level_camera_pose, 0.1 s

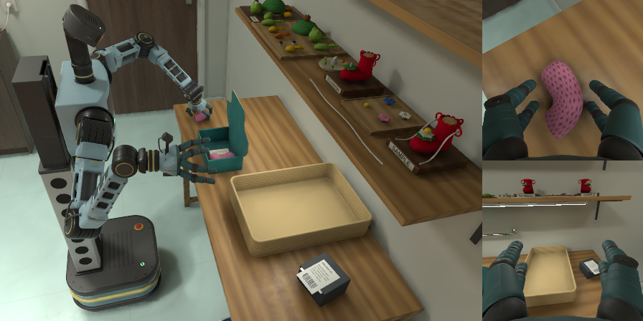R -47 664 782, 98 7 19, 19 1 -98, 112, tips 19 -66 131, 19 66 131, -19 66 131, -19 -66 131. L -136 1043 1592, 13 87 48, 96 0 -27, 77, tips 19 46 131, 19 -46 131, -19 -46 131, -19 46 131. Base. Camera 1070, 4 64 76, 100 -7 0
R488666446598507519519501402112t500500500i500500500m500500500r500500500 L466761648513587548596500473077t500500500i500500500m500500500r500500500 B500500500

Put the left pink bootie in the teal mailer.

L466761648514587548596500472077t500501500
